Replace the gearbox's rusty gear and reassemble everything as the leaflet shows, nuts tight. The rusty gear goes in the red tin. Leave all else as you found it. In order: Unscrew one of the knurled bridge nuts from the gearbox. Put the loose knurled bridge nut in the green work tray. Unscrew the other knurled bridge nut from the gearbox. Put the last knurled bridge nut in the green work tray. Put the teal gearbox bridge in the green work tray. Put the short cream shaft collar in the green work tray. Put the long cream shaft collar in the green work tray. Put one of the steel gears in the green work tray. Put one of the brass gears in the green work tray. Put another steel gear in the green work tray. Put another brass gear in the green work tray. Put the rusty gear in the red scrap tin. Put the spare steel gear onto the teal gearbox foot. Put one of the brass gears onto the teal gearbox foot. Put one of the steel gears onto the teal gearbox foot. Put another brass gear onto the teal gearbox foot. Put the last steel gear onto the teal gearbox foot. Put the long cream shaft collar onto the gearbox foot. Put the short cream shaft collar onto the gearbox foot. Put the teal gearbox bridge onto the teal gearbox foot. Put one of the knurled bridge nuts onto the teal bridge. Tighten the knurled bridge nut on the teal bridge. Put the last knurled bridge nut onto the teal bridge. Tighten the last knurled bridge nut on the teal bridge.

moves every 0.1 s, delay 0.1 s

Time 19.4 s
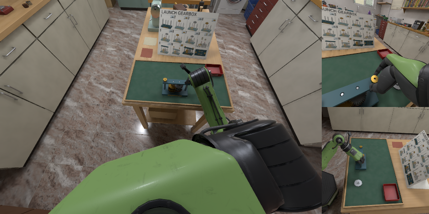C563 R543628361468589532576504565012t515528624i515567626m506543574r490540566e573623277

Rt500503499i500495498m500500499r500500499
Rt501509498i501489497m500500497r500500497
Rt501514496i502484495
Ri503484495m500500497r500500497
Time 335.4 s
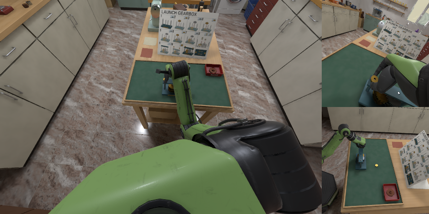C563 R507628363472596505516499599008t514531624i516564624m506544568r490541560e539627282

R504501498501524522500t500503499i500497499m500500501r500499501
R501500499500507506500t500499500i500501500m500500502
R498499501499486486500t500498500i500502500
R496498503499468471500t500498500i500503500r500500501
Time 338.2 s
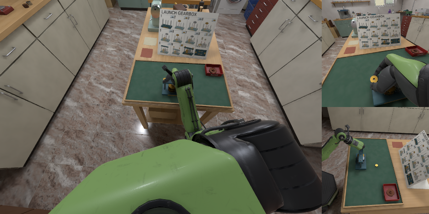C563 R508628363448583520549510587010t514530624i516565626m507544566r490542558e544630275

R494498503500459465500t501496500i500504500
R494498502502456466500t500497500m500500501r500499501
R494499500504455467500t500498500m500500503r500499503
R494499498506454468500m500499505r500499505
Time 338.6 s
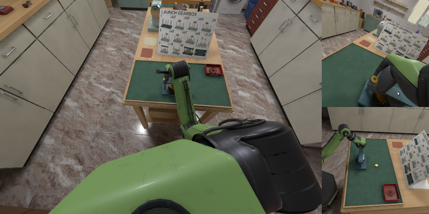C563 R507628363484599503499497600016t515526624i515569626m507544567r490542558e537627284

R495500497509454469500t500499500m500500505r500499505
R495501496512455470500t500504500i500495500m499500505r500499505
R496502495515455470500i500494500
R497503495516459472500t500504500i500494500
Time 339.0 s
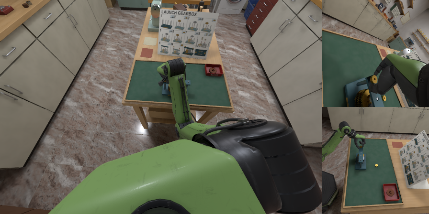C563 R507628363523595520436500577016t515526624i515569626m506543573r490540564e531626283

R498502497511474482500t500501500i500497499
R499500499503493495500t501506498i501492497m500500498r500501499
R501499502493516511500t501513496i502486495m500500497r500500497
R503498505486534523500t501516495i502484495m500500497
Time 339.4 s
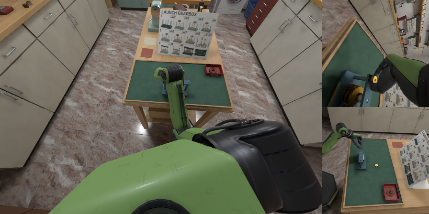C563 R506628363534583545413510548010t515529624i516564625m506543574r490540566e529628278

R504497505485543529500m500500497r500500497
R504498504487545530500m500500497r500500497
R505499503489546531500t502514496m500500497
R506499502492546531500m500500497r500501497
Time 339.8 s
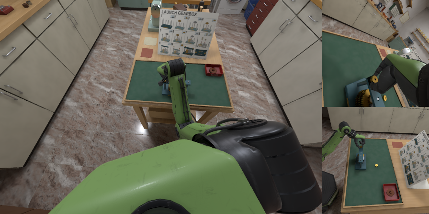C563 R507628363515598511451497587008t515530623i515564625m506544570r490540562e533626285

R506500500495545532500
R506501499497545533500m500500497r500501497
R506502497499544536500
R506502497501540535500t501511497i502489497
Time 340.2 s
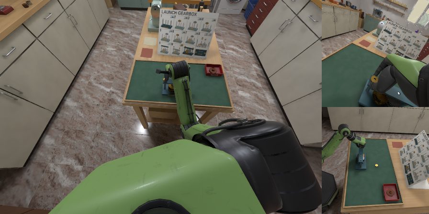C563 R507628363472596505516499599008t515530623i515564625m506544566r490541558e539627282

R504501497501524522500t501504499i501496499m500500501r500500501
R502500499500509508500t500499500i500501500m500500502
Rt500498500i499502500
R500500500t500497500i499503500
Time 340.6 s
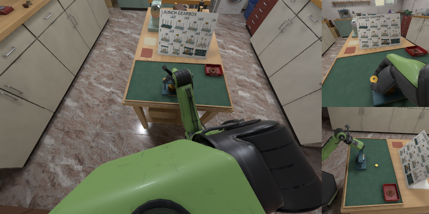C563 R508628363447582521550510586010t515529624i516565625m506544566r490541558e544630275

hold
hold
Ri500502500
Ri500502500
